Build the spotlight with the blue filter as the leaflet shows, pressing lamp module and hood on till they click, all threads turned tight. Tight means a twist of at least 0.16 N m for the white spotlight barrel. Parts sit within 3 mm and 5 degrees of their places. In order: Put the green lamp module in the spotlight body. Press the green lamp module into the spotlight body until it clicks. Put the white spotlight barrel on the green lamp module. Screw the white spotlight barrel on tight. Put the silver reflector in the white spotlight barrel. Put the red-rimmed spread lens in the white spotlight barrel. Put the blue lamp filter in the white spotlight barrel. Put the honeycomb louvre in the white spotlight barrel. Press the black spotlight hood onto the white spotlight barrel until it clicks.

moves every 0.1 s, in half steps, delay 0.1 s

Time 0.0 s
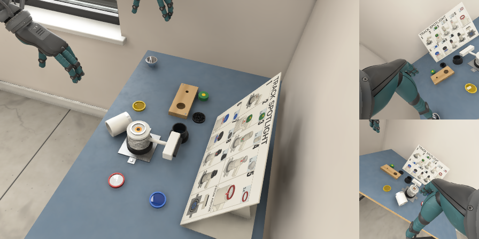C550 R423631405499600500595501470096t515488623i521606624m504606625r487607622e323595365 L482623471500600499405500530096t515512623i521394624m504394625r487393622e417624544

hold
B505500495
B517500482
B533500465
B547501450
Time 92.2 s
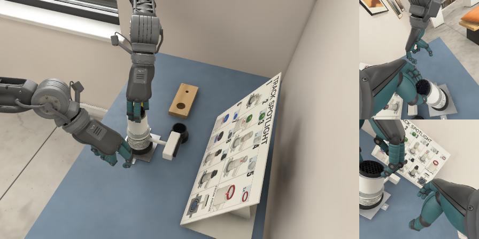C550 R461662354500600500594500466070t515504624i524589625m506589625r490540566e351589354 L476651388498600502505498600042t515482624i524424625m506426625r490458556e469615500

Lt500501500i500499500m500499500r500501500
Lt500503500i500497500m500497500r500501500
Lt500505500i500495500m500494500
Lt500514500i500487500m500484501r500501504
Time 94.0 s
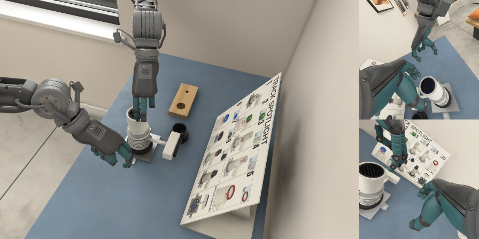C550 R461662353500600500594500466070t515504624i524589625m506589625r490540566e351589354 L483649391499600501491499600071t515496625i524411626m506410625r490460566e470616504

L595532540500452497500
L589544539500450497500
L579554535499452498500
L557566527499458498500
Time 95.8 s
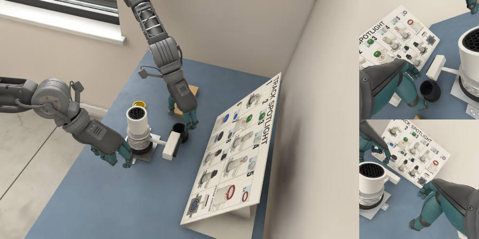C550 R461662353500600500594500466070t515504624i524589625m506589625r490540566e351590354 L508678399500600500436500577066t515493625i524412626m506412626r490460565e463620504

L498540494t500499500i500501500m500502500r500500501
L499538496t500494500i500503500m500504500r500500499
L500534497t500501500i500501500m501500500r500500501
L500530500m500499500
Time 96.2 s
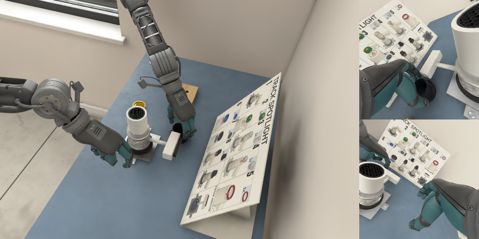C550 R461662354500600500594500466070t515504624i524589625m506589625r490540566e351590354 L508686398500600500436500577060t515490625i524414626m506415626r490460566e462620501

L500518500i500499500
L500508500
hold
hold
Lt500489500i500511500m500512500
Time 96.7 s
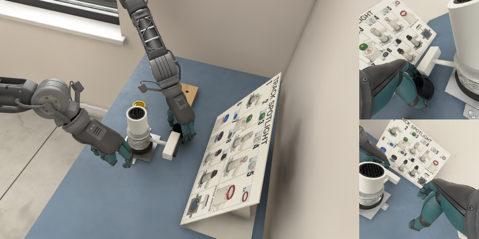C550 R461662354500600500594500466070t515504624i524589625m506589625r490540566e351589354 L508688398500600500436500577064t515492625i524414626m506413626r490460566e461619500

hold
Lt500495500i500506500m500507500
Lt500495499i500502499m500502499r500500499
Lt501487498i499505499m500505498r500500497
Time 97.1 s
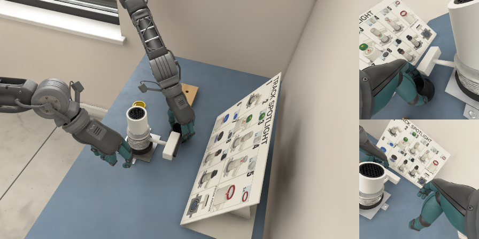C550 R461662354500600500594500466070t515504624i524589625m506589625r490540566e351589354 L508688398500600500436500577047t515485625i524423626m506423626r490460566e461619501

Lt501479496i499509499m500509497
L501496504i499509499m500510497r500500497
L503492510t501479495i499512498m500512497r500500497
L504492515r500500497
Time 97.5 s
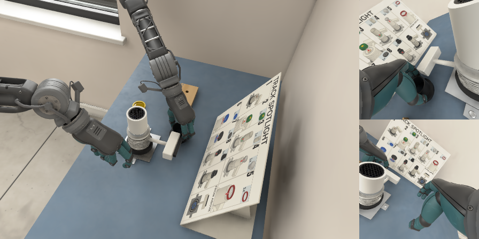C550 R461662353500600500594500466070t515504624i524589625m506589625r490540566e351589354 L508688399500600500436500577043t515481624i524424625m506424625r490460563e461620501

L505496516r500500497
L502488516r500499497
L497468512
L483442514r500499498
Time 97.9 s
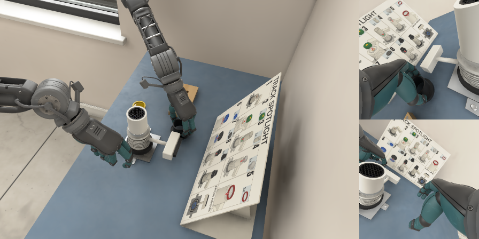C550 R461662354500600500594500466070t515504624i524589625m506589625r490540566e351589354 L508685402500600500436500577042t515481624i524424625m506424625r490459559e462621506

L467422523e507512548
L450412537r500499498e520506564
L440408547e519504566
L433406551
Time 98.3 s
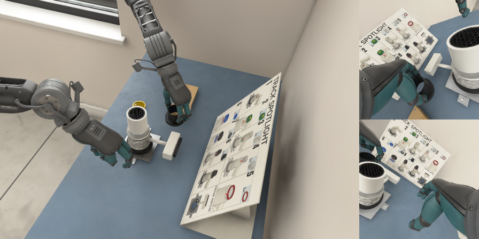C550 R461662354500600500594500466070t515504624i524589625m506589625r490540566e351589354 L501669408501600500436501577042t515482624i524424625m506424625r490458557e464623518

L429408549
L428406541
L427406530
L433418492e500498472
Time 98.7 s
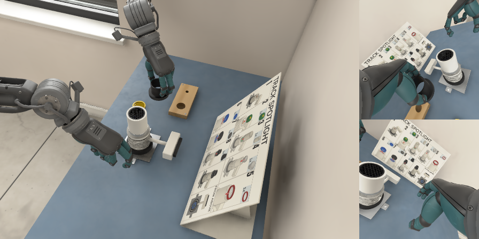C550 R461662354500600500594500466070t515504624i524589625m506589625r490540566e351590354 L487649418500600499436501577042t515482624i524424625m506424625r490458556e463625525

L448444437e521480427
L469472400e521470401
L488496392e506472401
L495510410
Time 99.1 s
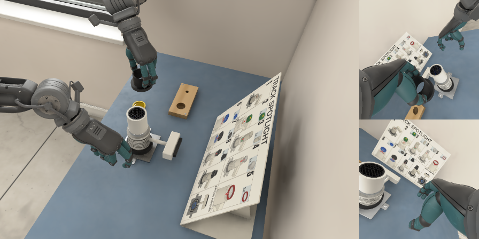C550 R461662353500600500594500466070t515504624i524589625m506589625r490540566e351590354 L478640407500600500436500577042t515482624i524424625m506424625r490458556e465622513

L498510433
L501506459
L501502482
hold
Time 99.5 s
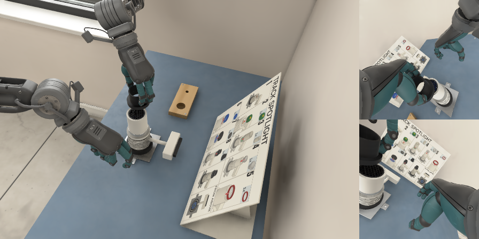C550 R461662353500600500594500466070t515504624i524589625m506589625r490540566e351590354 L477641392500600500436500577042t515482624i524424625m506424625r490458556e464618499

hold
hold
hold
L496512488498500501500
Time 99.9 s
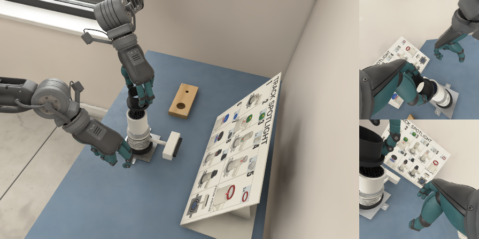C550 R461662354500600500594500466070t515504624i524589625m506589625r490540566e351590354 L477641392500600500436500577042t515482624i524424625m506424625r490458556e464618500

L493522478
L491526479498500501500
L494524487497500500500
L499526496
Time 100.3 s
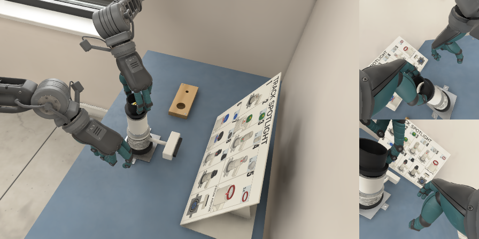C550 R461662353500600500594500466070t515504624i524589625m506589625r490540566e351590354 L475646388499600499436500577042t515482624i524424625m506424625r490458556e462618498

L499522498
L500514500
hold
hold
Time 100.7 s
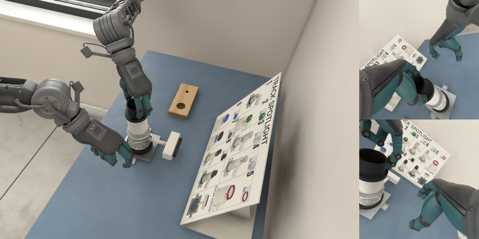C550 R461662354500600500594500466070t515504624i524589625m506589625r490540566e351590354 L475649388499600498436501577042t515482624i524424625m506424625r490458556e461619498

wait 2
L500504500
L500510500
L500516500
L500518500
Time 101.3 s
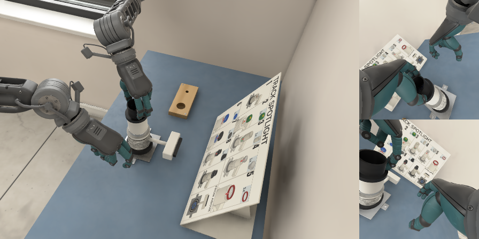C550 R461662354500600500594500466070t515504624i524589625m506589625r490540566e351590354 L475650388499600498436501577042t515482624i524425625m506425625r490458556e461619498

L498522501
L500524503501500502500t503477496i499509499m500509499r500499500
L498526504
L498528504t502477496m500510498
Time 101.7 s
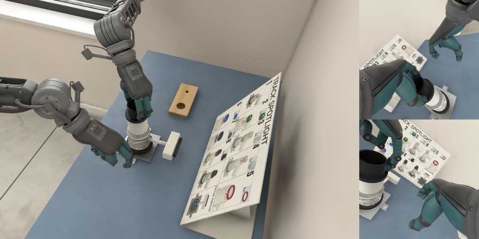C550 R461662354500600500594500466070t515504624i524589625m506589625r490540566e351590354 L476650388499600497436501577042t514483624i524426625m506426624r490457556e461619498

hold
L498526504
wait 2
L498516504
L497506505
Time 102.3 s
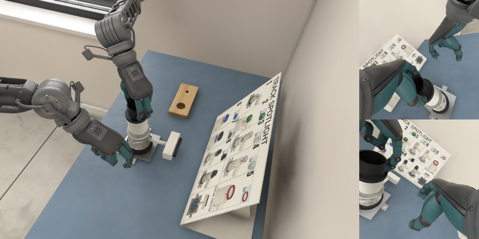C550 R461662354500600500594500466070t515504624i524589625m506589625r490540566e351590354 L476651387499600498436501577042t514484624i524427625m506426624r490457556e461619498

L498500504
L498498504
L498498501t502479496i499510498
Lt502482496i499510498
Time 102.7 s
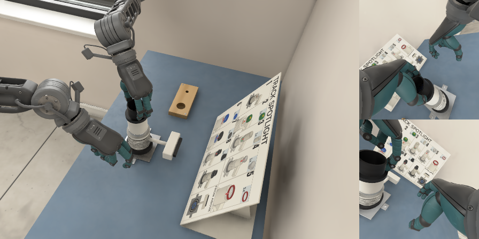C550 R461662353500600500594500466070t515504624i524589625m506589625r490540566e351590354 L475650388499600498436501577042t515482624i524425626m506424625r490457556e461619498

Lt501484497i499509498m500510497
Lt501485497
Li499508499m500509498
L498496501t501484497
L498494501t501482497i498509498m500510497
L500494500i498510498m500511497
L500494500t501483497
hold
Lt501484497
Lt501488498i499507499m500508498
Lt500496500i500502500m500503500
L500496500t500501500i500499500m500499500
Lt500503500i500497500m500497500
L500498500t500505500i500495500m500495500
Lt500516499i500484499m500484499r500502504
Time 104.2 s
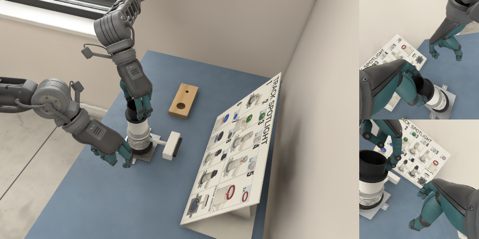C550 R461662354500600500594500466070t515504624i524589625m506589625r490540566e351590354 L475650388499600498436501577048t515484624i524422626m506421626r490457556e461619498

L500496500t500516500i500485500m500484500r500501505
L500478500m500489500r500501505
L501456502m501497500r500501505
L502432509r500501505
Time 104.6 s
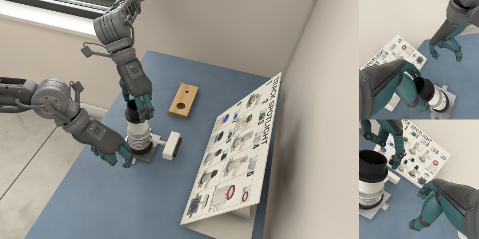C550 R461662354500600500594500466070t515504624i524589625m506589625r490540566e351590354 L475648388499600498436501577079t515500624i524406625m506406626r490458561e461619498

L499422524
L498442558
L498472588
L498494601e530514586
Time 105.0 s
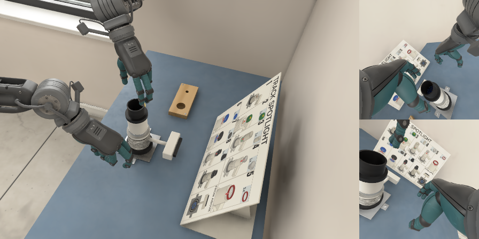C550 R461662353500600500594500466070t515504624i524589625m506589625r490540566e351590354 L475634396499600498436501577081t515501624i524406626m507406626r490459566e464620504

L498498594e541500587
L501498573r500501500e529498569
L500500551e510502545
L497502525
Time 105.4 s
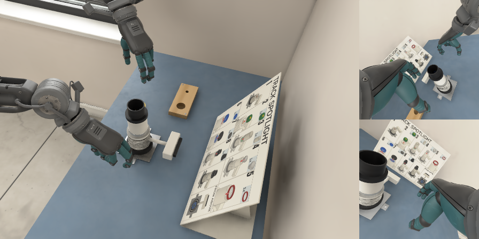C550 R461662354500600500594500466070t515504624i524589625m506589625r490540566e351590354 L475633414499600498436501577081t515501624i524406626m507406626r490460566e469620519

hold
hold
hold
hold
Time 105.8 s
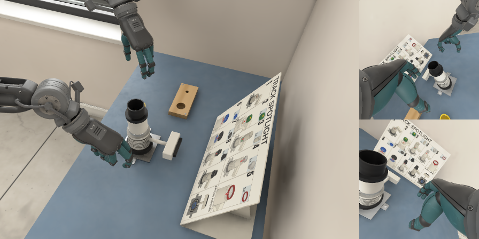C550 R461662354500600500594500466070t515504624i524589625m506589625r490540566e351590354 L475633416499600498436501577081t515501624i524406626m507406626r490460566e469620519

hold
hold
hold
hold
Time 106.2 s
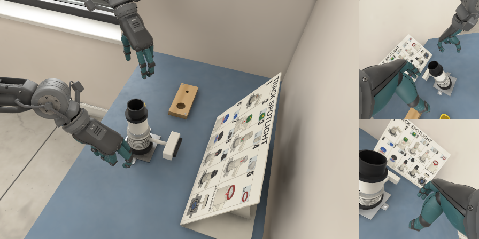C550 R461662354500600500594500466070t515504624i524589625m506589625r490540566e351590354 L475633416499600498436501577081t515501624i524406626m507406626r490460566e469620519

hold
hold
hold
hold
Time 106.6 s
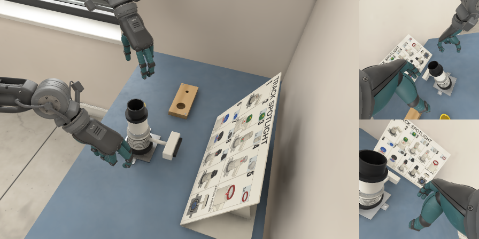C550 R461662354500600500594500466070t515504624i524589625m506589625r490540566e351590354 L475633416499600498436501577081t515501624i524406626m507406626r490460566e469620519

done
